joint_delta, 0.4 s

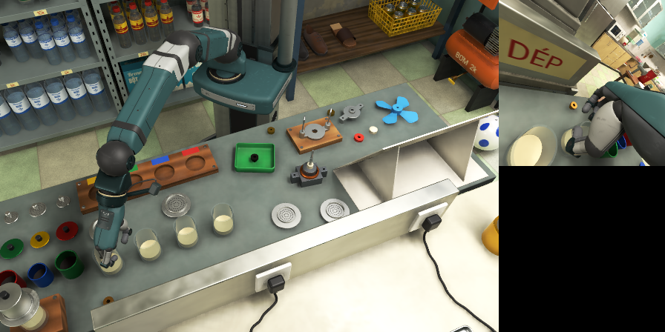R joints -6 51 49 42 0, 810 100 902, 0 0 -100, 99 11 0, 18, tips 17 24 106, 17 70 108, 7 43 74. Torso joints 471. Base. Camera 1081 560 1784, -56 -26 -79, -42 91 0

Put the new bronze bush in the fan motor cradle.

R500501499500500501t500500500i500500500m500500500 B516500500
